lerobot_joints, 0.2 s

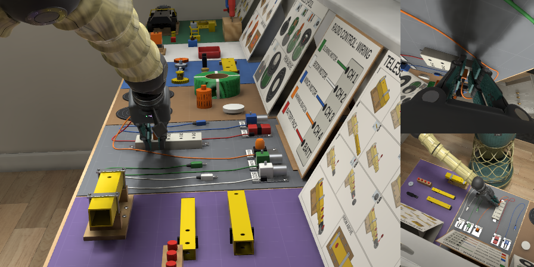R joints 118 37 50 110 115 25 -14, 757 -22 39, 24 57 -79, -92 38 0, 16. Torso joints 464. Camera 325 -1335 493, 36 88 -31, 92 -39 -4
{"j1.pos": 118.2, "j2.pos": 37.0, "j3.pos": 49.6, "j4.pos": 109.7, "j5.pos": 115.1, "j6.pos": 24.8, "j7.pos": -14.0, "grip.pos": 14, "t1.pos": 463.9}

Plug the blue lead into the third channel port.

{"j1.pos": 118.9, "j2.pos": 37.6, "j3.pos": 49.7, "j4.pos": 109.9, "j5.pos": 116.0, "j6.pos": 25.5, "j7.pos": -14.7, "grip.pos": 14, "t1.pos": 464.2}
